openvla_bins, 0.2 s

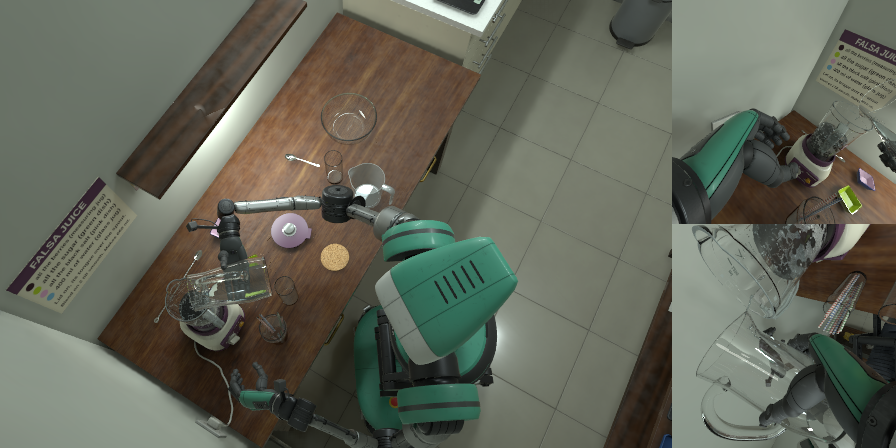R -291 160 1463, 18 60 -78, 8 79 61, 96, tips 17 -14 122, 22 102 123, 2 104 125, -12 107 121, -28 105 101. L -244 398 1458, -31 -51 80, 92 -38 12, 38, tips 15 -20 124, 21 -73 126, 4 -74 126, -13 -74 122, -28 -76 110. Base. Camera 1794, -4 -37 -93

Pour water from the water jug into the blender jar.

129 129 130 127 122 131 229 128 128 128 128 128 128 128 128 128 128 128 128 128 128 128 128 128 128 128 128 128 101 128 128 128 128 128 128 128 128 128 128 128 128 128 128 128 128 128 128
